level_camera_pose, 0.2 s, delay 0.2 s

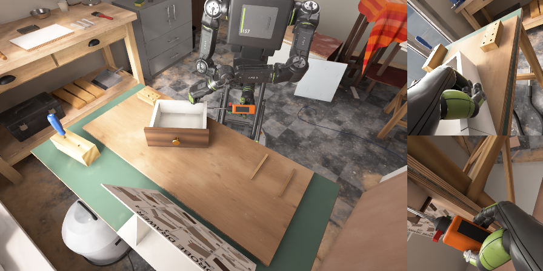R 197 708 814, -25 -47 -85, 1 87 -49, 36, tips 13 22 124, 22 72 125, 4 72 125, -10 43 56, -22 42 51. L -32 699 835, -17 98 -1, 98 17 -1, 0, tips 35 -65 102, 21 -42 64, 5 -40 64, -10 -37 59, -22 -38 54. Base. Camera 1594, 1 74 67, 100 -1 0
R549677453475453415501587451036t500500500i500500500m500500500r500500500l500500500 L492675459483598499598517499000t500500500i500500500m500500500r500500500l500500500 B500500500

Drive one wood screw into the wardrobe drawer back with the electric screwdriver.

R547677453475452416500587451021t509543481i499477493m502477490l501500500 L493679458486599500599514500000m500501498
